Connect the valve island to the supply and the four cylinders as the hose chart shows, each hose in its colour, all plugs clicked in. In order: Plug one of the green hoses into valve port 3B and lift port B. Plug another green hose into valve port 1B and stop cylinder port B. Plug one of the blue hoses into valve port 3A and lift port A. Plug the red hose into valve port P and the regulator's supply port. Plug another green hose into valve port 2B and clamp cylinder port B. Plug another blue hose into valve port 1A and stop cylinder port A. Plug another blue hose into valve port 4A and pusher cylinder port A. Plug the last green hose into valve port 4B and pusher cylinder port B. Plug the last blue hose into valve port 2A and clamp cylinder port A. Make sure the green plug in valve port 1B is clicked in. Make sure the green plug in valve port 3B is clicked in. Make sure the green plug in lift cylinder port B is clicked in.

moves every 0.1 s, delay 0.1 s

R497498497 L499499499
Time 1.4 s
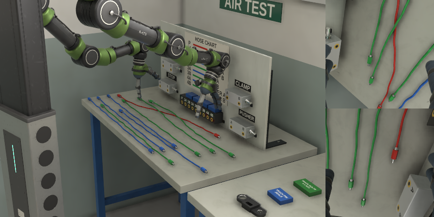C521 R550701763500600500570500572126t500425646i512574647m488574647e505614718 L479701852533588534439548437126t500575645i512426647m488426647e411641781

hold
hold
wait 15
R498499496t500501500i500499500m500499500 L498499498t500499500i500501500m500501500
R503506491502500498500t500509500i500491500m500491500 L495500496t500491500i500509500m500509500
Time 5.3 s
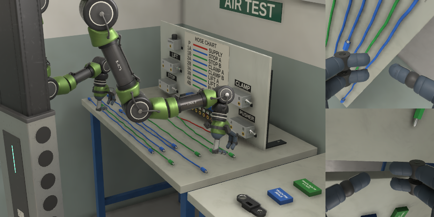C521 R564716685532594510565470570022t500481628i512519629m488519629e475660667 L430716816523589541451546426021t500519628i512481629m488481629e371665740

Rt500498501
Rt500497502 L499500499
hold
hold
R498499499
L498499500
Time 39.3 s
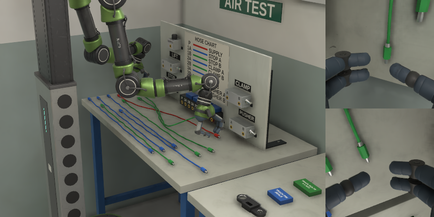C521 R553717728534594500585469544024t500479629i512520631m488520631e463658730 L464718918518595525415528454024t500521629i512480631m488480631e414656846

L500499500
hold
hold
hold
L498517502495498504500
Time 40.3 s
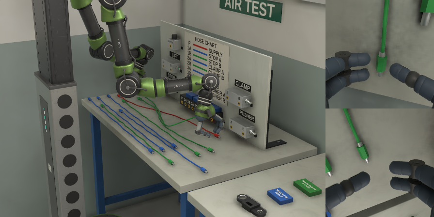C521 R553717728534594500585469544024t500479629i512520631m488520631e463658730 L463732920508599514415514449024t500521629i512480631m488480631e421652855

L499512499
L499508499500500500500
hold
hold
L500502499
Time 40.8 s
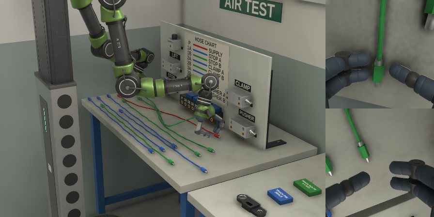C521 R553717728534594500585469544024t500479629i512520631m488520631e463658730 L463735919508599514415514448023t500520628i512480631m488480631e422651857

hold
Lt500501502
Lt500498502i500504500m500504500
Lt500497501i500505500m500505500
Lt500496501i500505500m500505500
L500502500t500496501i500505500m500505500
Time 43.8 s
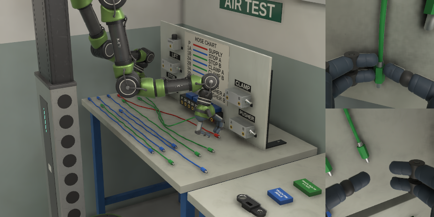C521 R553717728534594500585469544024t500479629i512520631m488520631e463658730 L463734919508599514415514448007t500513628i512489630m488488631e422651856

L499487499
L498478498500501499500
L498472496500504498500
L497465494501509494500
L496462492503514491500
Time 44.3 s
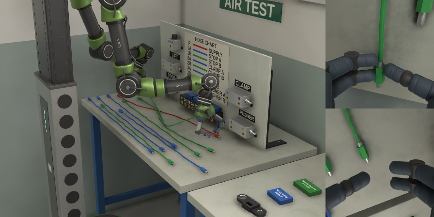C521 R553717728534594500585469544024t500479629i512520631m488520631e463658730 L463724918513598514413518454007t500513628i512489630m488488631e419653852

L496462490503517488500
L497464488503519488500
L499466487502520489500
L500469487501520491500
L501471487500520492500t500497499i500502499
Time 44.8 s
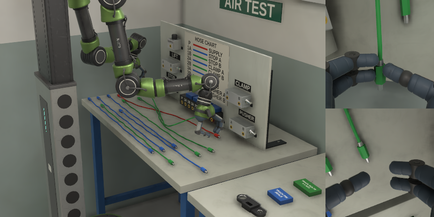C521 R553717728534594500585469544024t500479629i512520631m488520631e463658730 L463710914531594512408533478006t500512628i512490630m488488630e410657842

L502473486499520492500i500503498m500504498
L503475484499520492500t500496498
L503476483499520492500t500496498i500504498m500505498
L504478482498520493500t500495498
L505480481498521493500m500506497
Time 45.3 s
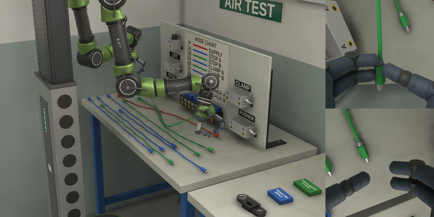C521 R553717728534594500585469544024t500479629i512520631m488520631e463658730 L465699907543590499410543505005t500511628i512490630m488488631e406658838

L507481481497521493500t500494497i500505497
L507483480497521493500t500494497i500506497m500507496
L508485479497520494500
L508486478497520494500t500493496i500507496m500508495
L509487478496520493500
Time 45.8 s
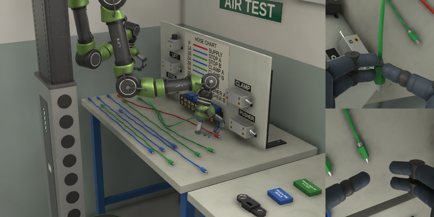C521 R553717728534594500585469544024t500479629i512520631m488520631e463658730 L468692898548585481420552530004t500510627i512490631m488488631e405658836

L510488478496520493500
L512490477496520493500t500493496i500508495m500510494
L513491476495520494500
L515492476495520494500t500492496i500509495
L516493476494520494500
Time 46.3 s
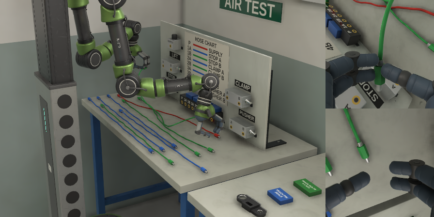C521 R553717728534594500585469544024t500479629i512520631m488520631e463658730 L474687887548579461438562548004t500510627i512490630m488488631e406658837

L519495476494520494500t500491495i500510494m500511493
L522496476493520494500
L527498479494519494500
L531501482495518493500t500490494i500511493m500513492
L535504489496516493500
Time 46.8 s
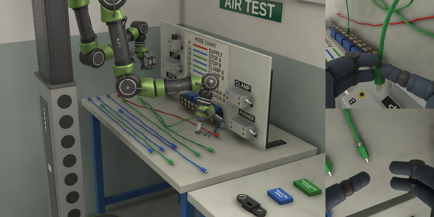C521 R553717728534594500585469544024t500479629i512520631m488520631e463658730 L484686877540571441459571558004t500510627i512490631m488488631e411657840

L535506496497513494500
L531505502499508496500t500488493i500512492m500514491
L523505505
L515503505
L508502503500500499500t500487492i500513491m500515490
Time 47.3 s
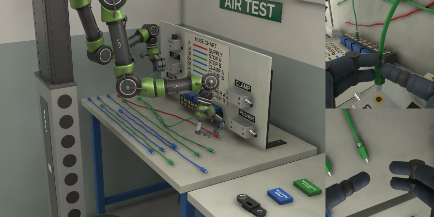C521 R553717728534594500585469544024t500479629i512520631m488520631e463658730 L497689877536567435470574560003t500510627i512490631m488488631e419655846

hold
Li500514491
Lt500486491i500515490m500516489
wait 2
L499499500
hold
L499499501
hold
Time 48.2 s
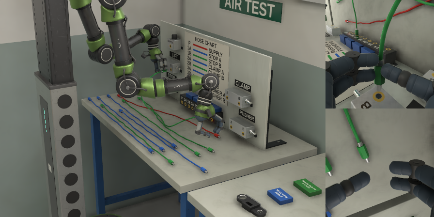C521 R553717728534594500585469544024t500479629i512520631m488520631e463658730 L498689878536567435471574560003t500510627i512490631m488488631e420654847

hold
hold
L502499502498505504500
L504499504497509507500t500487492
L506498505497509507500
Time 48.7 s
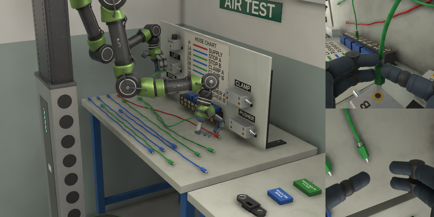C521 R553717728534594500585469544024t500479629i512520631m488520631e463658730 L499689879531567432471574560003t500510627i512490631m488489631e423653849

L505499504
L504499502
L504499502
L504499501
L504499502
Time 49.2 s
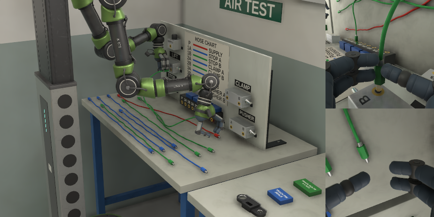C521 R553717728534594500585469544024t500479629i512520631m488520631e463658730 L501689880525567430471574560003t500510627i512491631m488489631e428651852

L504499502
L503499502
Lt500487493i500515489m500517488
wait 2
L502499501
L504498502500499500500
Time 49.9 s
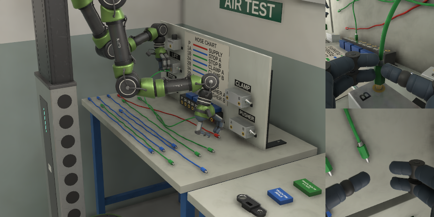C521 R553717728534594500585469544024t500479629i512520631m488520631e463658730 L502689881525567430471574560003t500510627i512491630m488489631e429650853

L507498503
L509498505
L509498505
L511498506
L511498506t500484489i500513492m500515491
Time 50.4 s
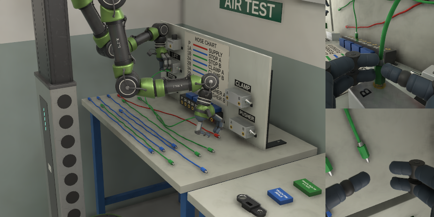C521 R553716728534594500584469544024t500479629i512520631m488520631e463658730 L503688881525567430470574560003t500510627i512491630m488489631e430649854

L511498507
hold
L509498505
L504499502
L499499500
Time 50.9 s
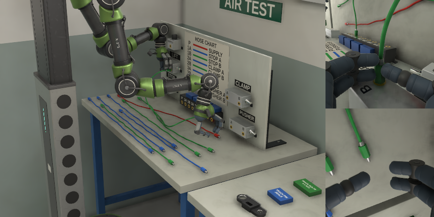C521 R553716728534594500584469544024t500479629i512520631m488520631e463658730 L504688882528567431469574560003t500510627i512491631m488489632e430649854

L497499499
L496500498
hold
hold
hold
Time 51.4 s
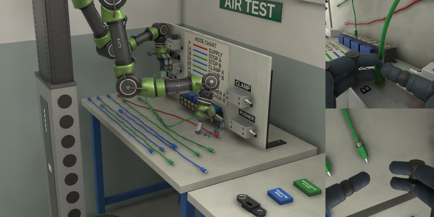C521 R554717728534594500585469544024t500479629i512520631m488520631e463658730 L504688882527567431470574560003t500510627i512490631m488489632e429650853

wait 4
R498499500
hold
hold
hold
Lt500488492i500511493m500512492
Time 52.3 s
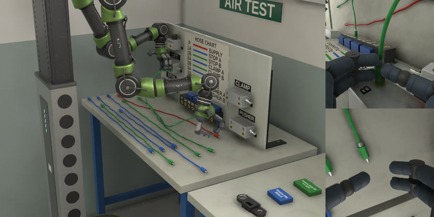C521 R553717728534594500585469544024t500479629i512520631m488520631e462658730 L504688882527567431470574560003t500510627i512490631m488489632e429650853

L498500499t500496498i500504498m500504498
Lt500501500i500499500m500499500
L497499499t500502500i500498500m500498500
L495497500t500504500i500496500m500497500
L492495502t500505500i500495500m500496500
L483491503499500500500t500509501i500491500m500492499
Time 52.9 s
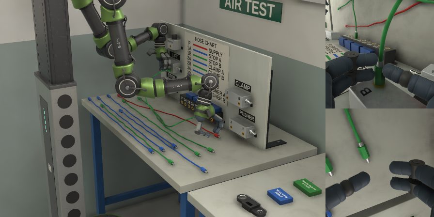C521 R553717728534594500585469544024t500479629i512520631m488520631e462658730 L502687882526567430470574560011t500514627i512487631m488485632e429650854

L474488503500497500500t500507502m500494499
L468489500503491500500
L468493497507485499500
L470499494508481500500
L473503494507479501500
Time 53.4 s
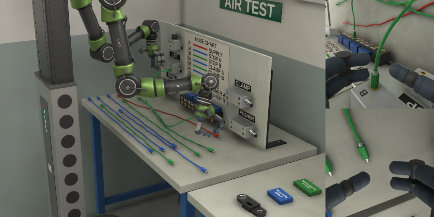C521 R553716728534594500585469544024t500479629i512520631m488520631e462658730 L491685882536571439462571559023t500520629i512480631m488480631e418655847

L477507495505479502500
L479509495503479503500
R500500500 L481510497502478504500
L482510498502478505500
L483511499502478505500
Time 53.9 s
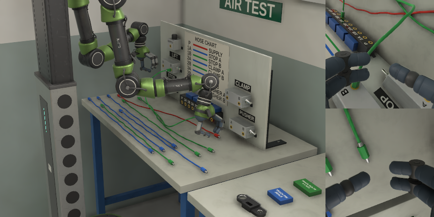C521 R553717728534594500585469544024t500479629i512520631m488520631e463658730 L482688881549576457440565547023t500520629i512480631m488480631e408658836

L484512500502478505500
L485512501502478504500
L486511502503478505500
L487510504503478505500
L487511505503479505500
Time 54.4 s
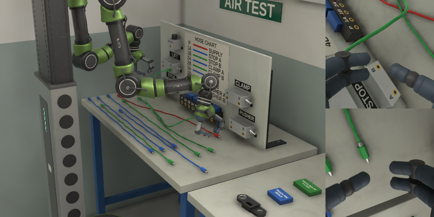C521 R553717728534594500585469544024t500479629i512520631m488520631e463658730 L476694882554581478423559526023t500520629i512480631m488480631e401659830

L487510506503479504500
L488510507503478504500
L488509509503478504500
L489509509503478504500
L490509510503478504500
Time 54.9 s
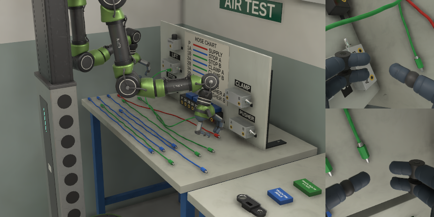C521 R553717728534594500585469544024t500479629i512520631m488520631e463658730 L472698886553585499415553502023t500520629i512480631m488480631e397659826

L490510511503478504500
L491511511503478504500
L491513511503478504500
L492514510503478504500
L492517510502479504500
